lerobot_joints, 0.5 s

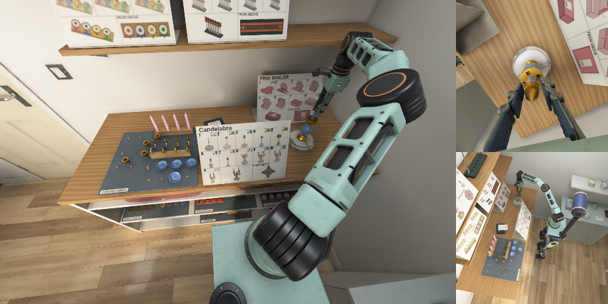R joints 55 60 51 48 -42 85 -95, 561 -388 241, 0 0 -100, 97 -25 0, 37. Torso joints 437. Base. Head -7 53. Camera -6 127 715, 60 -7 -80, -11 -99 0
{"j1.pos": 54.9, "j2.pos": 59.9, "j3.pos": 50.7, "j4.pos": 48.4, "j5.pos": -42.3, "j6.pos": 85.4, "j7.pos": -95.0, "grip.pos": 27, "t1.pos": 436.6, "forward.pos": 0.0, "left.pos": 0.0, "turn_left.pos": 0.0, "pan.pos": -6.6, "tilt.pos": 52.8}

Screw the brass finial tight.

{"j1.pos": 57.2, "j2.pos": 62.6, "j3.pos": 59.3, "j4.pos": 48.4, "j5.pos": -49.9, "j6.pos": 88.0, "j7.pos": -153.9, "grip.pos": 27, "t1.pos": 435.7, "forward.pos": 0.0, "left.pos": 0.0, "turn_left.pos": 0.0, "pan.pos": -6.6, "tilt.pos": 52.8}
